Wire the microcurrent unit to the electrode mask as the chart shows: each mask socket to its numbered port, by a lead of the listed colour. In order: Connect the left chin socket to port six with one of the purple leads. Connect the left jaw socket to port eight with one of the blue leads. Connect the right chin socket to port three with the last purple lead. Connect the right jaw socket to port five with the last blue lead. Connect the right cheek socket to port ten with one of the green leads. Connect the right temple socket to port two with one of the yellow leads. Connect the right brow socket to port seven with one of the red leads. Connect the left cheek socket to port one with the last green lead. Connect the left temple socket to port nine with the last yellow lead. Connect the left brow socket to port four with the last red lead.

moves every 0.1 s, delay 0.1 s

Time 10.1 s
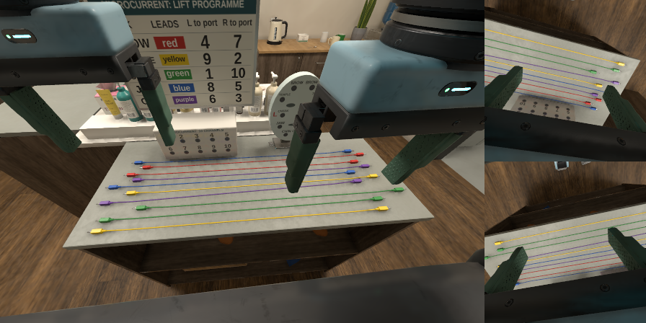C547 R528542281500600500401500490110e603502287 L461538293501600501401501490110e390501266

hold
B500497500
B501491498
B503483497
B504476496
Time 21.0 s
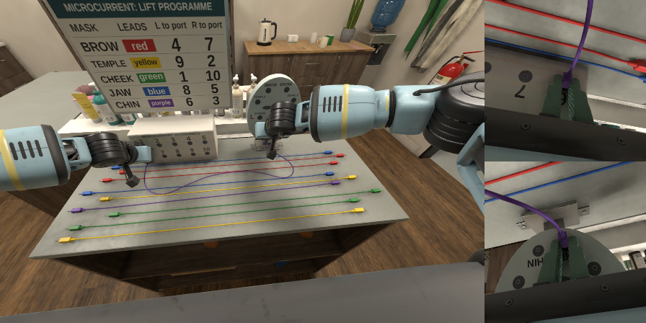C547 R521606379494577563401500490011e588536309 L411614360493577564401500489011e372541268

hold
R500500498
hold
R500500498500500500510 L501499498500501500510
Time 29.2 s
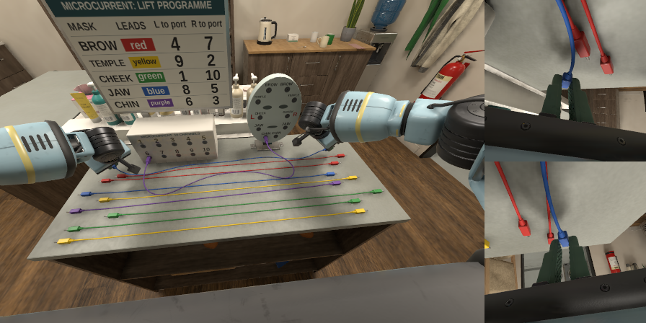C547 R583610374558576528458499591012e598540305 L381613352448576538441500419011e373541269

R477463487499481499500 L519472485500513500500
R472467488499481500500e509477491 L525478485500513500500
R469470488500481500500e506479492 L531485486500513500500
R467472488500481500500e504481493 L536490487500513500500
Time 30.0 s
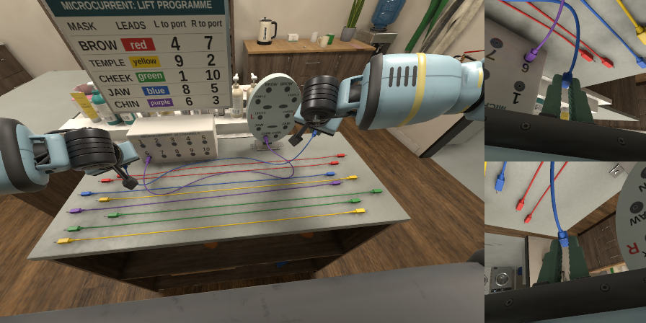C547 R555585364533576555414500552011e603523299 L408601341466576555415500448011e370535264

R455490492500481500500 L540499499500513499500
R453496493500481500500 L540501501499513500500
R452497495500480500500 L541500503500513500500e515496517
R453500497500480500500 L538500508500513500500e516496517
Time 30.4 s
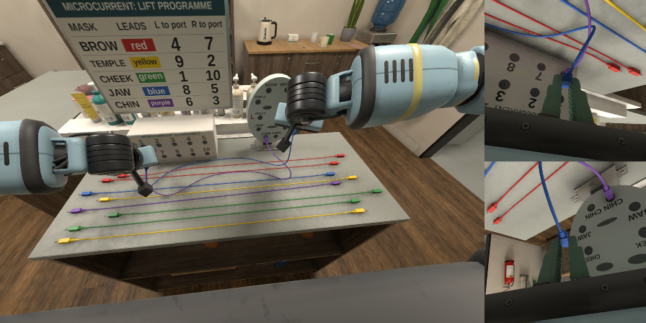C547 R535582361516576563403501525011e596522301 L426601342478576561406500466011e376533270

R455501501500481500500 L533501514500513500500e514499515
R462501510500481500500 L524502520500513500500e512501512
R470502519500482500500 L516503523500513499500e507501507
R480502520500487501500 L510502520500509499500
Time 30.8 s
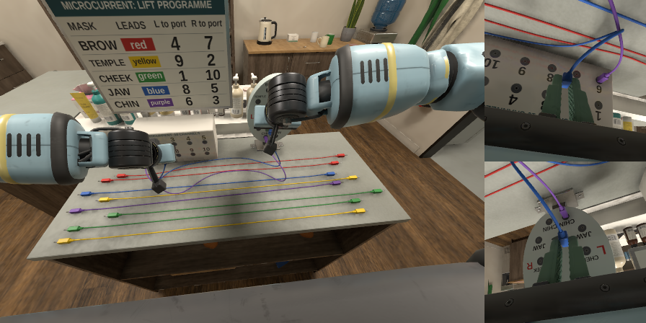C547 R518582364499576565400501497011e590522304 L437601350490576564401500485011e381533276

R488502515500492501500 L506502514500505500500
R495500508 L503500507
R499500503
hold
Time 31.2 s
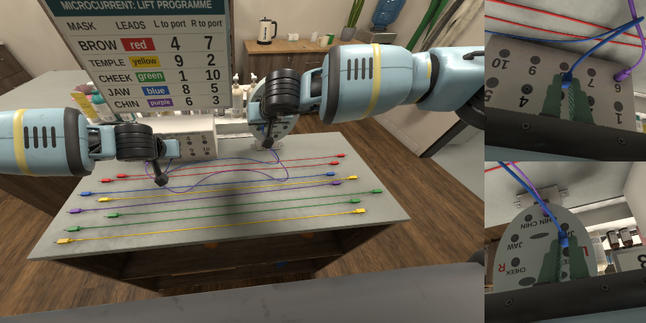C547 R514583368493576565401500489011e588524305 L439601353493576564401500489011e382533277

hold
R500512501 L500511501
R500524502e496509504 L500523502
R500529505 L500529504
R500525507 L499526506e505513506
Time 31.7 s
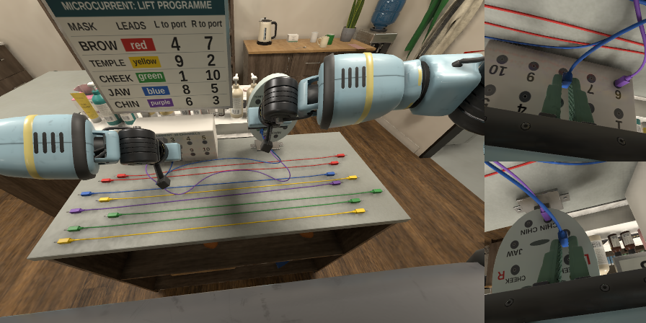C547 R514589369494576565401500490011e587527307 L439608354492576564401500489011e383538279

R500516510 L499516509e505507505
R500506512 L499506511e505503504
R499501512 L499501511e504501503
R499500511 L499500511e504500503
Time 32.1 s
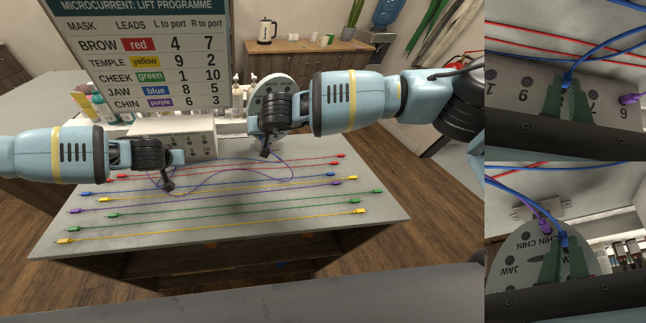C547 R514595374493576564401500490011e585530308 L438614358493576564401500489011e386540281

R499501511 L499501511e505501504
R499500513 L499500511e504500503
R499500514 L498500514
R499500516 L498500514
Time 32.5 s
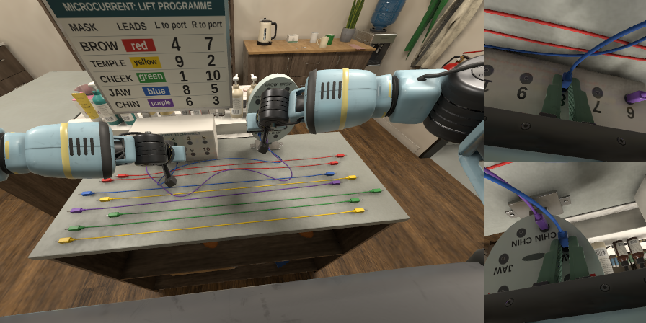C547 R514596377494577563401500490011e583531310 L438614362493577564401500489011e387541283

R499501515 L498500513
R499501511 L499500510502500500500
L499500509
hold
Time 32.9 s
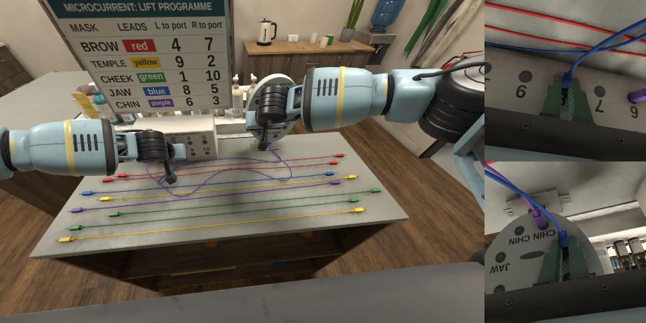C547 R513595379494577563401501490011e582531310 L438614364493577563401499489011e388541284

R499501510 L499500508
R500501504 L499500503
R500500499 L500500498
R500500498 L500500497
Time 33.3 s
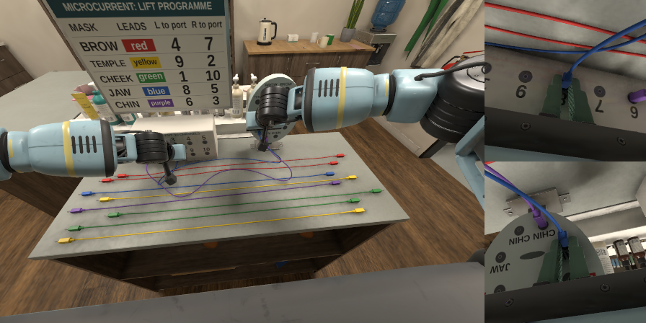C547 R514595377493577564401500489011e583531309 L438614362493576564401500489011e387541282

R500500498
hold
hold
R500500499500500500510 L500500499499500500510
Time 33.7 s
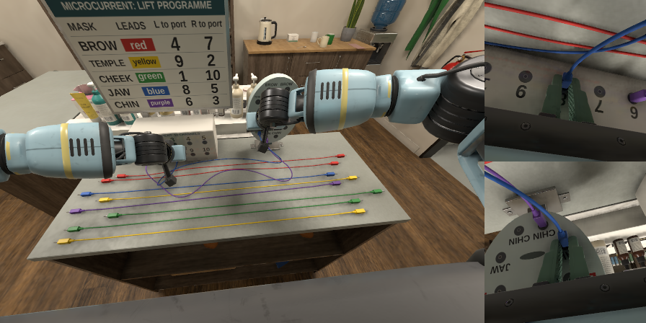C547 R514595377493576565401500490011e583531309 L438614362493576565401500489011e387541282

R500500500
R500500499 L500499499500500500500
R500499498 L500499498
R501495494 L501496494
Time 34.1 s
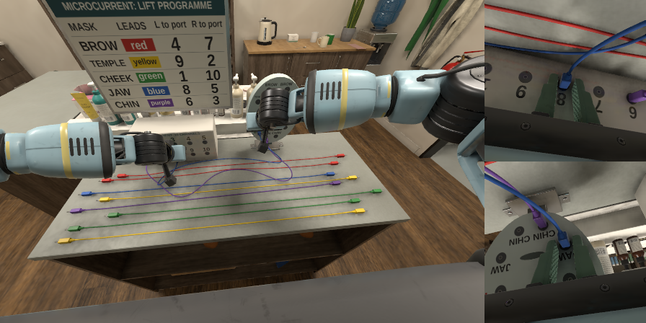C547 R514595377493576565401500489021e584531309 L438614362493576564401500489021e386541282

R502491489 L501491489
R502486483500503500500 L501485483500497500500e495489495
R504483480500507500500 L499483479500493500500e496487495
R509484477500512500500 L494484475500488500500
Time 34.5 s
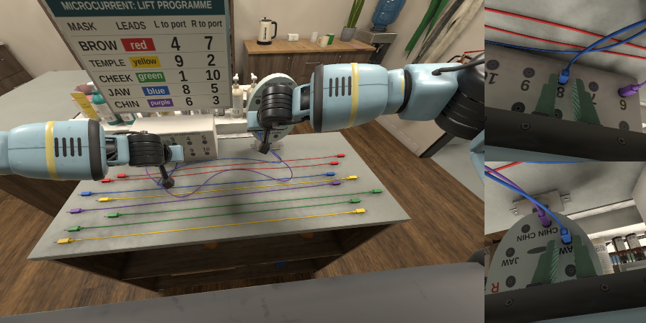C547 R515590370496576565400500494021e586527307 L438608355490576564401500484021e384537279

R516487475500516500500 L488487473500483500500
R522494475499518500500 L481493472499481500500
R527498477499519500500 L475496473499481500500
R532503480500519500500 L470499476500481500500e491499491
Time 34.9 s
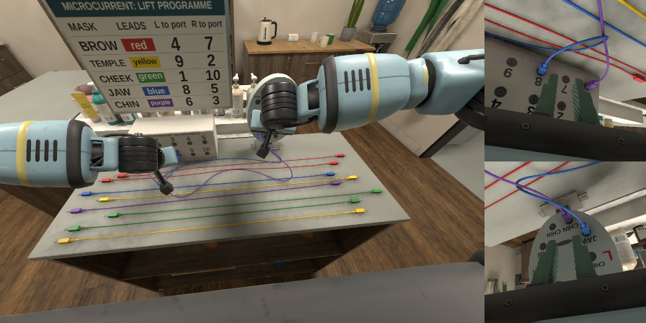C547 R524586360513576563402500520021e589523305 L431604343474576559409500459021e381536276

R534506484500519499500 L468501479500480501500e490499491
R535509487499519499500 L466502482500480501500e489502490
R535510488499519500500 L466502484500481500500e489502489
R535511488500518500500 L465503483499481500500e490502489
